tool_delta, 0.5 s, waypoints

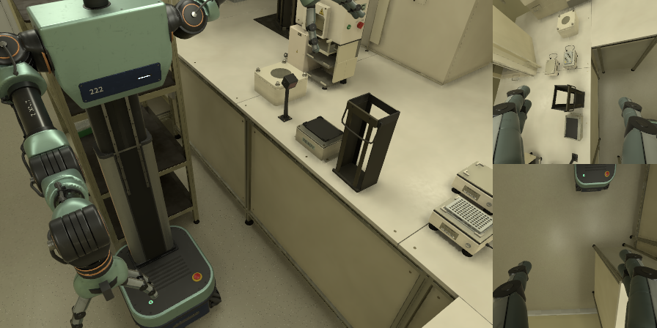R -255 695 357, 0 100 0, 84 0 55, 126, tips 0 -75 146, 12 74 147, -12 74 147. L 232 384 949, 56 80 -22, -76 40 -50, 126, tips 0 75 145, 12 -74 147, -12 -74 147. Camera 1008, 0 67 75, 100 0 0

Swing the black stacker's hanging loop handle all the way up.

R500500481 L510492484
